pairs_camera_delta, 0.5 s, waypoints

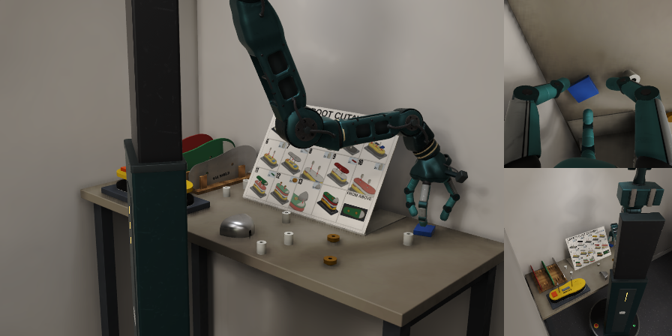R 427 115 1633, -1 96 27, -100 1 -7, 65, tips 0 -41 152, 35 20 153, -35 20 153. Base. Camera 662, 0 -96 -27

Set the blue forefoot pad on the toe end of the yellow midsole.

position x=+1 y=+24 z=+24 rotation rx=+0.1 ry=-0.6 rz=-0.5 grip=+1 thumb thumb_x=+0 thumb_y=+0 thumb_z=+0 index index_x=+0 index_y=+0 index_z=+0 middle middle_x=+0 middle_y=+0 middle_z=+0 | base forward=+0 left=+0 turn_left=+0.0
